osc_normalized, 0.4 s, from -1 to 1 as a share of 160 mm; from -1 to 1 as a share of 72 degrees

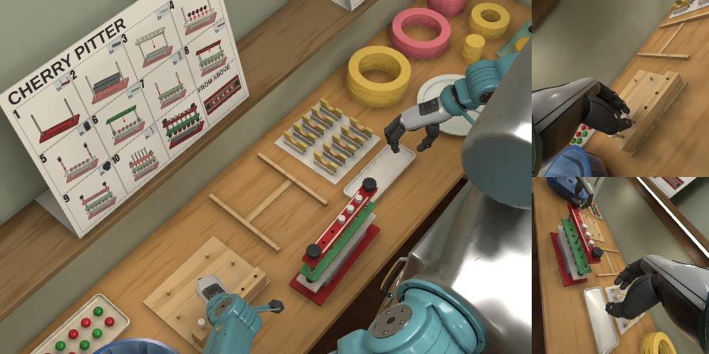R 323 -308 202, 6 5 -100, 78 62 7, 37, tips 15 21 124, 24 73 125, 7 73 125. L 420 204 91, 7 -2 -100, -96 29 -7, 8, tips 15 -34 125, 24 -57 126, 7 -57 126. Base. Camera -44 588 1383, 38 -44 -82, -76 -65 0

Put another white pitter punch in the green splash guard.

[0.000, 0.000, 0.000, 0.000, 0.000, 0.000, 0.23, 0.000, 0.000, 0.000, 0.000, 0.000, 0.000, 0.000, 0.000, 0.000, 0.002, 0.003, 0.136, 0.000, 0.000, 0.000, 1.00, 0.007, -0.048, -0.021, -0.001, 0.022, -0.008, -0.006, 0.024, -0.014, 0.000, 0.000, 0.000]
